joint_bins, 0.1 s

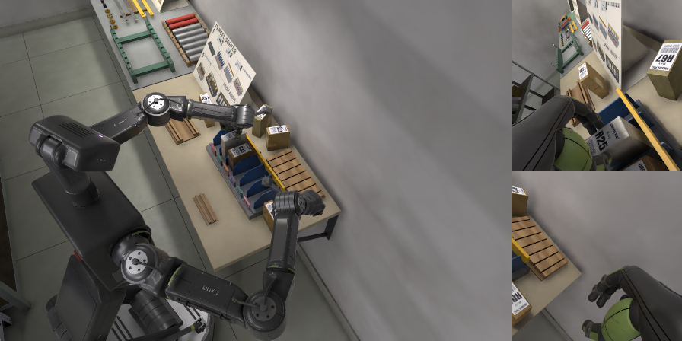R joints 109 69 -106 108 -109 60 -135, 521 -323 263, 2 1 -100, 100 1 2, 26, tips 15 26 125, 24 67 125, 6 67 125, -10 40 66, -22 39 59. L joints 91 3 -105 47 69 -101 119, 618 139 177, -4 3 -100, -23 -97 -2, 31, tips 15 -23 124, 24 -69 125, 7 -69 125, -10 -43 56, -22 -42 51. Torso joints 441. Base. Camera -17 -668 1326, 41 43 -81, 74 -67 1

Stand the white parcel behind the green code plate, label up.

128 128 128 128 128 128 128 68 128 128 128 128 128 128 128 128 128 128 128 128 128 128 128 128 128 128 129 128 128 128 44 128 128 128 128 128 128 128 128 128 128 128 128 128 128 128 128 128 128 128
